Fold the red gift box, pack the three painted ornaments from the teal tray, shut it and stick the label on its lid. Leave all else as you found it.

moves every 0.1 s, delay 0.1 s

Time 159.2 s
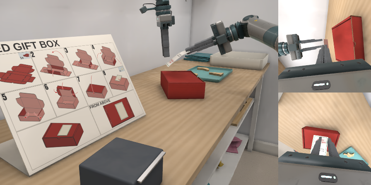C516 R531536523510599501494500600027e599433544 L552531521411540521541591502000e627510421

L500516505500500503500e498495507
hold
hold
hold
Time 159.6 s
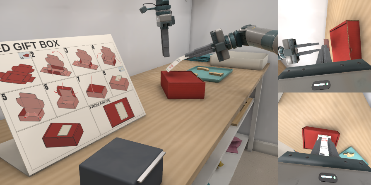C516 R531535523510599501494500600027e599432544 L552536524409536521538593502000e627508426

hold
hold
hold
L501498496
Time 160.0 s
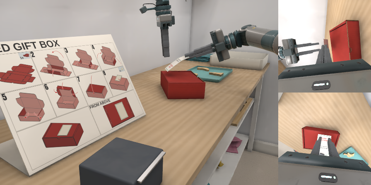C516 R531535523510599501495500600027e599432544 L552536524409537521538593502000e627508426

hold
hold
hold
L506507497
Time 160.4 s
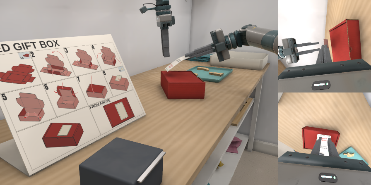C516 R531535523510599501495500600027e599433544 L552536524409537521538593502000e627508426

L509514496
L511519496
R502501499 L509519498
R505514498 L508519499e500500501
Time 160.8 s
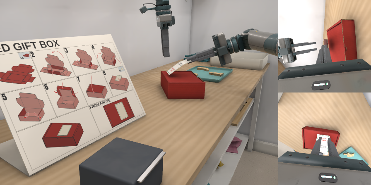C516 R531535523510599501494500600027e599433544 L555541523409537521538593502000e629510425

R509529498 L508517500e494496501
R512540497 L507516499e495496502
R513542497 L507515499e500498502
R512536497 L507514499e501499503
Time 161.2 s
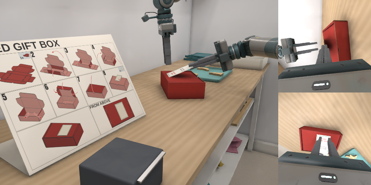C516 R533546523511599501494500600027e599438543 L557548523409536521538593502000e629510425

R511528498 L506512499e499498503
R506519499 L504508499
R504513499
hold
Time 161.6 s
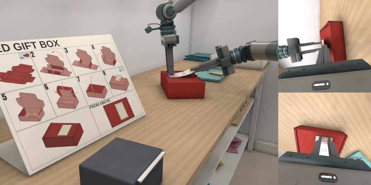C516 R536556522511599501494500600027e600445542 L559552523409536521538593502000e629509426

hold
L501500499
hold
hold
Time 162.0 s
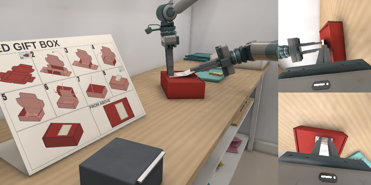C516 R536556522510599501495500600027e600446542 L559552523409536521538593502000e629509426

hold
L501496499
L501494499500500500512
L502494499
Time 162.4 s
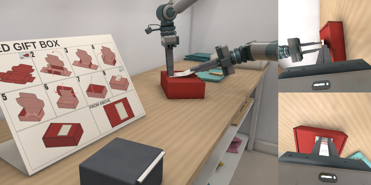C516 R536556522510599501495500600027e600446542 L559552523409536521538593502010e629509426

L504495499500500500504
L513493497500500499500
R503501499 L521490493501500498506
R510496500 L520488480501500495500
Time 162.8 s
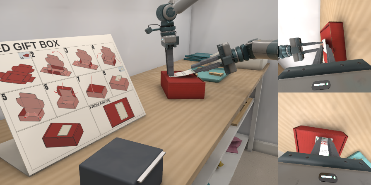C516 R536556522510599501495500600027e600446542 L563549522410537521539592502020e630511424

R519492500 L513488466501500491506
R528493501 L505487456500500489500e487506455
R529498500 L504487454501500488506e486504454
R522505500 L503487453501500488500e487502456
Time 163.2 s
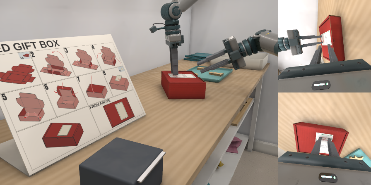C516 R544555523510599501495500600027e603441550 L566545509415548522550587503032e627514410

R512508499 L502488453501500488506e489501457
R504506499 L502488452500500488500e490499458
R503502499 L502489453500500488505e491498460
R510497500 L502489453500499488500e491497461
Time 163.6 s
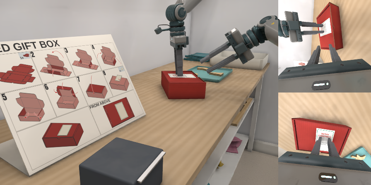C516 R546557523510600501495500600027e603441552 L567541493424561523563578503043e624514394

R519492500 L502489456501499488500
R526493501 L502491470
R528498501e510498519 L503494485500500496500
R521505501e509509513
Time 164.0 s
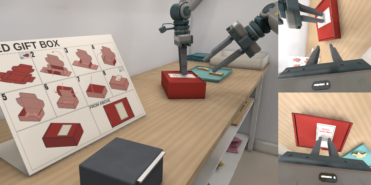C516 R554555523510600501494500600027e606437558 L567539481431568523571571504043e622513384

R511509501e507515506
hold
R501503499
L500500499
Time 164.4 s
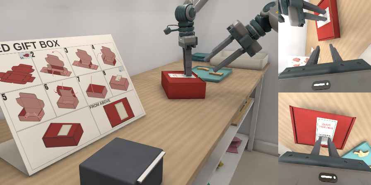C516 R556557524510600501495500600027e608440560 L568538481431569522571570503043e622512384

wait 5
L500500500
hold
hold
L500499499
hold
hold
R499487500
R496471501500500500514
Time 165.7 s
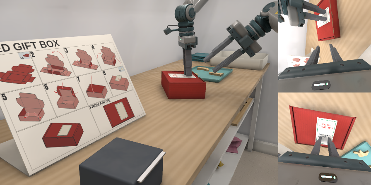C516 R556557524510599501495500600027e608440560 L567539481431569522571570503043e622512384

R486454506
R479448511500501500521
R472447516e495477497
R471451517e493480493
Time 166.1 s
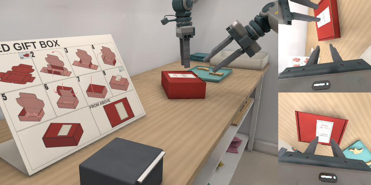C516 R551542526510599501495500600056e608431563 L567539481431569522571570503043e622512384

R478466512
hold
hold
R501498499
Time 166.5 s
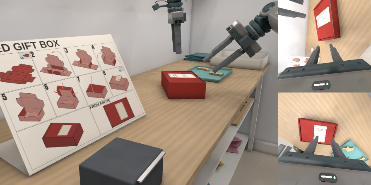C516 R544532530510599500495500600056e607427562 L567539481431569522571570503043e622513384

hold
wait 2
R501498498
hold
hold
